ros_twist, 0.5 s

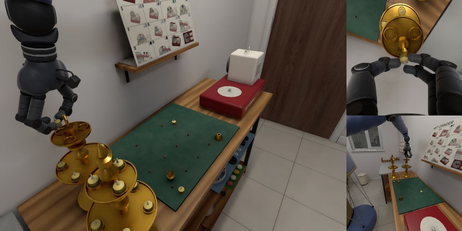R 915 34 1087, 18 15 -97, -29 95 9, 9, tips 0 -19 159, 15 17 160, -15 8 159. Base. Camera 421 186 1373, 47 -67 -57, -84 -55 -5

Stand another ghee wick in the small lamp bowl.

twist: {linear: {x: 0.001, y: -0.004, z: -0.035}, angular: {x: -0.01, y: -0.02, z: 0.00}}
gripper: {position: 0.000}
thumb: {thumb_x: 0.000, thumb_y: 0.000, thumb_z: 0.000}
index: {index_x: 0.000, index_y: -0.003, index_z: -0.002}
middle: {middle_x: 0.000, middle_y: 0.000, middle_z: 0.000}
cmd_vel: {linear: {x: 0.000, y: 0.000}, angular: {z: 0.000}}
